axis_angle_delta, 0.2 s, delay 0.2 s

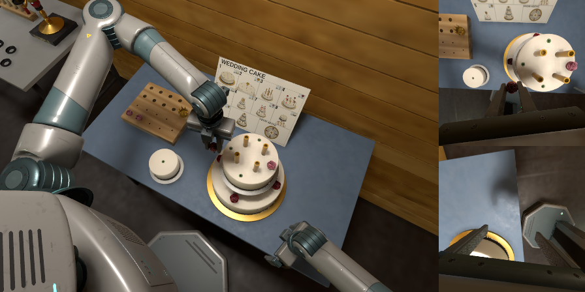R 425 -240 151, 0 14 -99, -100 1 0, 128. L 472 120 351, 0 0 -100, 44 -90 -1, 30. Base. Camera 231 -172 1116, 30 33 -90, 69 -72 -3

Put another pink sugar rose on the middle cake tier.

right position: 0.0 0.0 0.0; rotation: -0.51 -0.86 0.06 0.1
left position: 0.6 -10.5 2.2; rotation: -0.02 -0.03 -1.00 8.4; gripper: 2.6
base: 0.0 0.0 0.0
